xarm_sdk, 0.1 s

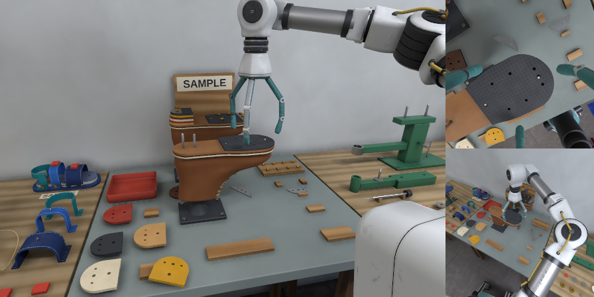R 622 -42 237, 0 0 -100, -92 -38 0, 129, tips 0 -71 200, 61 35 200, -62 36 200. Base. Camera -33 283 485, 87 -32 -38, -34 -94 0
arm.set_servo_cartesian([621.9, -41.7, 236.5, -179.9, -0.1, -67.5])
arm.set_gripper_position(627)
arm.move_thumb(0.0, -71.0, 199.5)
arm.move_index(61.1, 35.3, 199.8)
arm.move_middle(-61.6, 35.8, 199.5)
base.move(0.0, 0.0, 0.0)

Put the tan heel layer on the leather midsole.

arm.set_servo_cartesian([622.1, -40.8, 243.2, -179.9, -0.1, -67.4])
arm.set_gripper_position(629)
arm.move_thumb(0.0, -70.5, 199.4)
arm.move_index(61.5, 35.4, 199.8)
arm.move_middle(-62.1, 36.4, 199.4)
base.move(0.0, -0.1, 0.0)
